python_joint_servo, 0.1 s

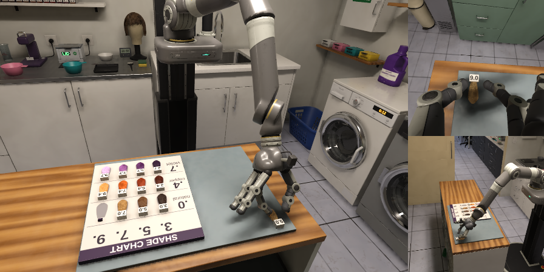R joints -24 66 -11 85 56 -6 58, 792 148 68, 57 -4 -82, -1 -100 4, 33, tips 0 -29 176, 30 125 157, 0 27 178, -30 122 159. Torso joints 968. Base. Camera 1218 -208 617, -81 24 -53, 26 97 4
arm.servo_j([-0.412, 1.155, -0.197, 1.489, 0.973, -0.107, 1.010])
arm.gripper.move(0.033)
arm.move_thumb(0.000, -0.029, 0.176)
arm.move_index(0.030, 0.125, 0.157)
arm.move_middle(0.000, 0.027, 0.178)
arm.move_ring(-0.030, 0.122, 0.159)
torso.move(0.968)
base.move(0.000, 0.000, 0.000)

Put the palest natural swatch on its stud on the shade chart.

arm.servo_j([-0.448, 1.211, -0.262, 1.411, 0.999, -0.044, 1.004])
arm.move_thumb(0.000, -0.030, 0.176)
arm.move_ring(-0.030, 0.125, 0.157)
